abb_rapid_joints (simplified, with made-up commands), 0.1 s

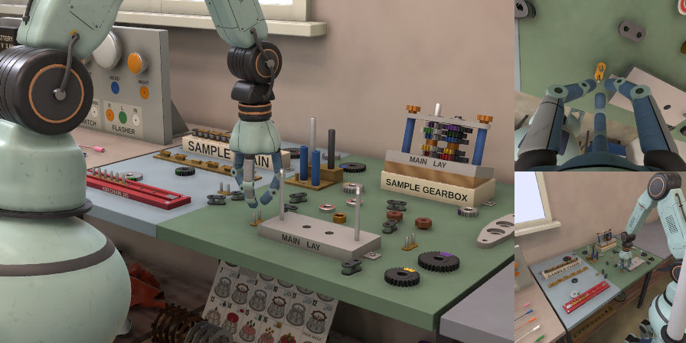R joints 10 22 125 4 24 81, 364 -66 53, 0 0 -100, -9 -100 0, 16, tips 0 -16 146, 14 8 147, -14 8 146. Torso joints 258. Base. Camera -628 -909 480, 73 62 -28, 64 -77 -1
MoveAbsJ [9.8,21.9,125.4,4.3,23.9,81.4], v10, fine, tool0;
g_MoveTo 15.7;
Set_thumb [0.0,-15.9,146.2];
Set_index [13.9,7.8,146.6];
Set_middle [-13.8,7.6,146.4];
Set_torso [257.8];
Set_base [0.0,0.0,0.0];

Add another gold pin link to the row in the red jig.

MoveAbsJ [9.7,22.3,125.7,4.1,23.0,81.5], v40, fine, tool0;
g_MoveTo 16.4;
Set_thumb [0.0,-15.6,146.3];
Set_index [14.3,7.8,146.8];
Set_middle [-13.6,7.6,146.6];
Set_base [-0.2,0.0,0.0];
